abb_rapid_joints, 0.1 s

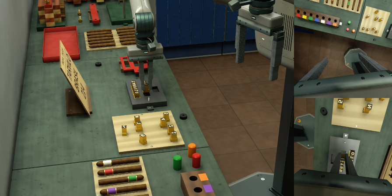R joints 98 53 -107 120 -91 78 -3, 518 -276 57, 0 0 -100, 93 -37 0, 17. L joints 120 51 -89 120 119 -101 72, 460 249 325, 0 0 -100, 0 -100 0, 128. Torso joints 703. Base. Camera 1361 1184 921, -44 -76 -48, -86 51 -3
T_ROB_R: MoveAbsJ [97.6,53.3,-106.9,119.7,-91.3,78.2,-2.6], vmax, fine, tool0;
T_ROB_R: g_MoveTo 17.1;
T_ROB_L: MoveAbsJ [119.8,50.9,-89.0,119.9,118.6,-101.0,72.0], vmax, fine, tool0;
T_ROB_L: g_MoveTo 128.0;
Set_torso [703.2];
Set_base [0.0,0.0,0.0];

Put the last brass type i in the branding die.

T_ROB_R: MoveAbsJ [97.4,53.3,-106.9,119.7,-91.6,78.0,-2.6], vmax, fine, tool0;
T_ROB_R: g_MoveTo 0.1;
Set_base [0.0,0.1,0.0];
